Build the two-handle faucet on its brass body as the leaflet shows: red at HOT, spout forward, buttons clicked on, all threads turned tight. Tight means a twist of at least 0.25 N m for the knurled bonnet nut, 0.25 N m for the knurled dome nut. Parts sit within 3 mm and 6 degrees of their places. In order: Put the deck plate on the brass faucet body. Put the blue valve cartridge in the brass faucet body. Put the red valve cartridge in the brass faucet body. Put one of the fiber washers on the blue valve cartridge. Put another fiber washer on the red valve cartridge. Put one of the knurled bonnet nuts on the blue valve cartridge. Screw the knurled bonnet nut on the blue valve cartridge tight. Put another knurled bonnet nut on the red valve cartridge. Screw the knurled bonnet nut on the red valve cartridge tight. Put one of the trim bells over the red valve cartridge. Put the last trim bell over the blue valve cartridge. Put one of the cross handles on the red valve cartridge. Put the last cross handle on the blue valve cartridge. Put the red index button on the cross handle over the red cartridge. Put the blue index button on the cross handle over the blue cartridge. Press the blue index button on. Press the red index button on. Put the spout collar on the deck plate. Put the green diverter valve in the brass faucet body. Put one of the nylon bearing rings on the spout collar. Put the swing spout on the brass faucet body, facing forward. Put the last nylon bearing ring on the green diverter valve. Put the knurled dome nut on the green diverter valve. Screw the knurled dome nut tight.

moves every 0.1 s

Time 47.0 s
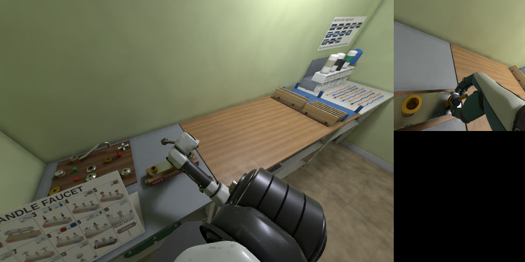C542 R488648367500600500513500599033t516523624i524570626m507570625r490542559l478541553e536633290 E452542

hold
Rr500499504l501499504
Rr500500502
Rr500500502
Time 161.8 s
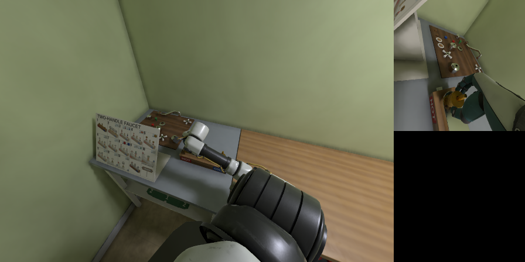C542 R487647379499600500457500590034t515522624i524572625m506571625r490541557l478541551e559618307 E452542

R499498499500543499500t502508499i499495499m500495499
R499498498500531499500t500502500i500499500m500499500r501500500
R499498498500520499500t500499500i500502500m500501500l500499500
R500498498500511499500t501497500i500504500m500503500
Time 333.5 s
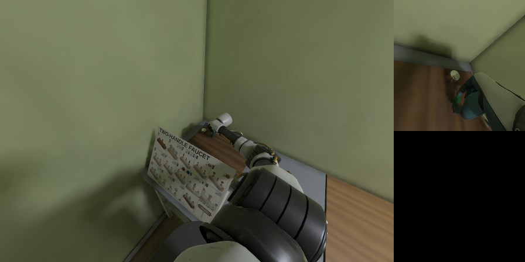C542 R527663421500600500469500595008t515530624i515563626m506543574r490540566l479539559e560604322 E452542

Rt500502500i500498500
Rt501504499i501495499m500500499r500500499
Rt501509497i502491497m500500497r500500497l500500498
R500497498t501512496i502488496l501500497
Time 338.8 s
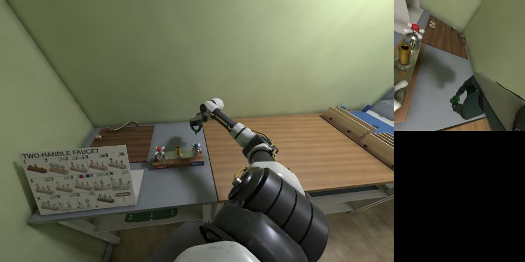C542 R498641408500600500409500541006t517532624i516561625m506545562r490543556l478542551e558597329 E452542

R497492494500497500500
R493484488500493500500
R486480478500487500500
R479479467500481500500
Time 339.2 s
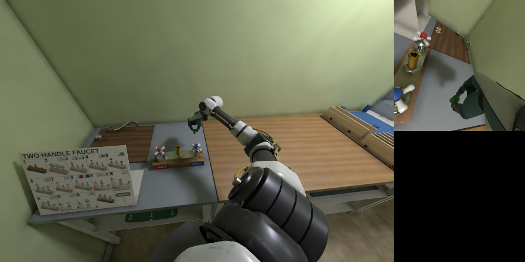C542 R495636403500600500405500531006t518532624i516561625m506545562r490543556l478542551e560595329 E452542

R475480460500477500500t500512496
R472482457500474500500
R470485455500472500500
R471488456499473500500
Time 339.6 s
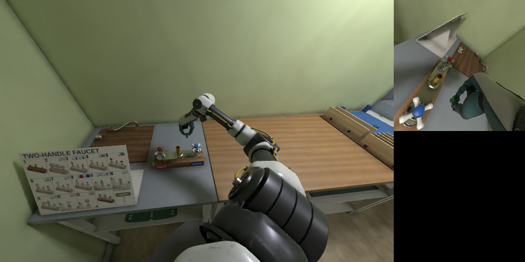C542 R484629385501600501400501493006t517532624i516561625m506545562r490543556l478542551e558596330 E452542

R472492459499475500500
R477497465499479500500
R485503476499486500500
R492506487500492500500
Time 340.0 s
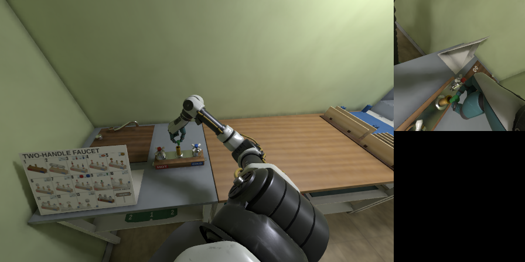C542 R474628371500600500407500463006t517532624i516561625m506545562r490543556l478542551e549604329 E452542

R496504494
hold
R500499499
Rt499512497i501487496
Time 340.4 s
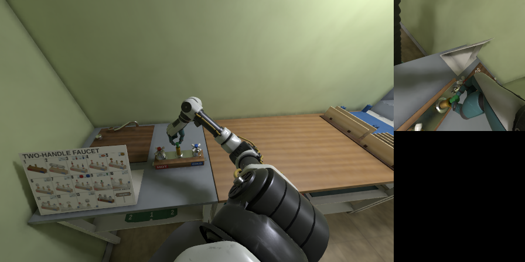C542 R473630369500600500408500460006t517532624i516561625m506545562r490543556l478542551e547605328 E452542

hold
hold
R500500500
R500501501499500501500t500511496i502489496
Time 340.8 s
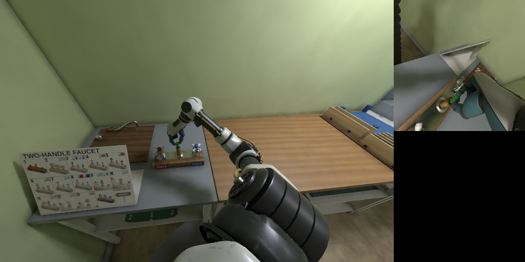C542 R473630370500600500408500460006t516532624i515561625m507545562r490543556l478542551e547605328 E452542

R499502500t500510497i501490497
R499503500500500500500t500509497
R499504499t501511497i502489497
R500503499t500511497i502488496
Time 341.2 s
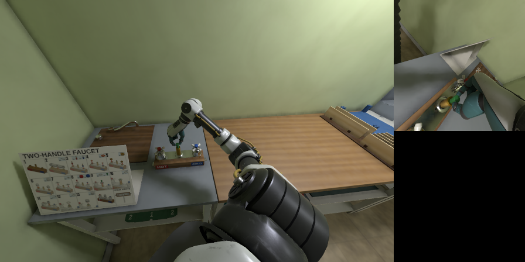C542 R473632370500600499408500460006t516532624i516561626m507545562r490543556l478542551e546606327 E452542

R500501499
hold
hold
R500502498
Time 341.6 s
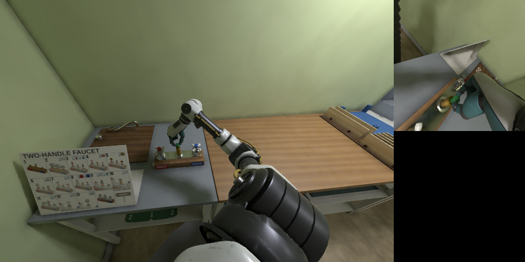C542 R473633370500600500408500460006t516532624i516560625m507545562r490543556l478542551e546607327 E452542

R500505498
R499506499
R499505499t500508498i501492498
Rt500503499i500497499
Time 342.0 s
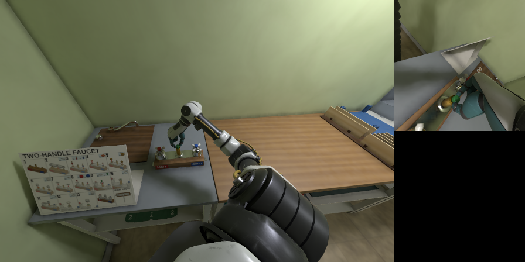C542 R473636370500600500408500460006t516532624i515561626m507545562r490543556l478542551e546608326 E452542

Rt500499500i500501500
Rt500497500i500503500
Rt500495500i500505500
Rt500495500i500506500m500499505r500498503l501498502
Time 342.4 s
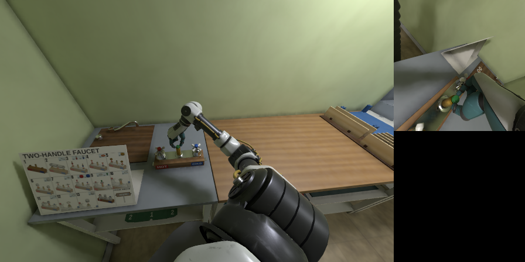C542 R473636370500600500408500460012t516528624i515565626m507545562r490543556l478542551e546608326 E452542

Rt500497500i500504500m500500505r500499503l500499503
Rm500500506r500498507l500499504
Rm500500503r500500504l500499503
Rt499500500m500498505r500500504l501497504
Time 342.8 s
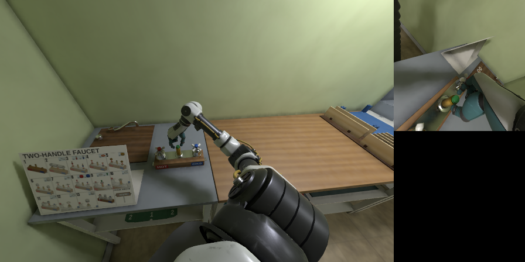C542 R473636370500600500408500460015t516526624i516568626m507545569r490541562l478540556e546608326 E452542

Rr500500502l501498503
Rm500499504
Rr500500502l500500501
R500497499m500501502r500500502l500500501
R500491499r500499501
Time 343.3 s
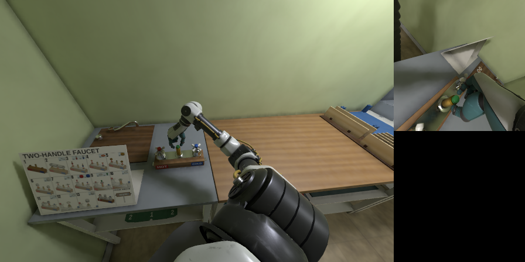C542 R473636370500600500408500460015t515526624i516568626m507543573r490541565l479538558e546608326 E452542

R500484499r500499501l500501501
R500482499
R500484499
R499491498
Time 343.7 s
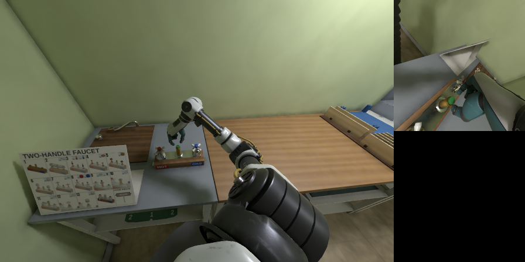C542 R473630370500600500408500460015t515526624i516568626m507544574r490540566l479539559e547605328 E452542

R499496498
hold
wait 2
Rt500496501i500505501m499500504
Rt500485502i502515502m499503521
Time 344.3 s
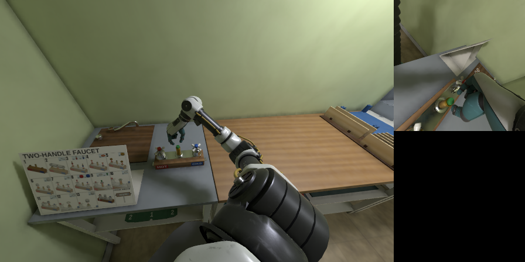C542 R473629370500600500408500460016t515525625i516569626m506544575r490540566l479539559e546605328 E452542

Rt500472501i505529501m498524543
Rt501469498i504529498m499549545
Rt501476497i506522497m500557528
Rt500487497m502536508
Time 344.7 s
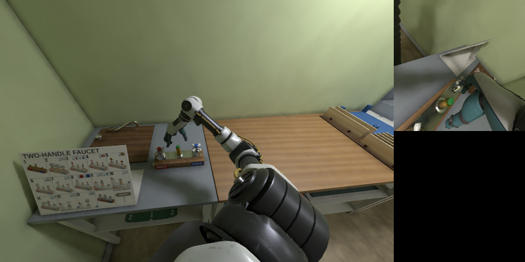C542 R473629370500600500408500460086t515493624i520600626m505587626r490540566l479539559e546605328 E452542

Rm502519500
hold
R501498499
R505496500500498500500
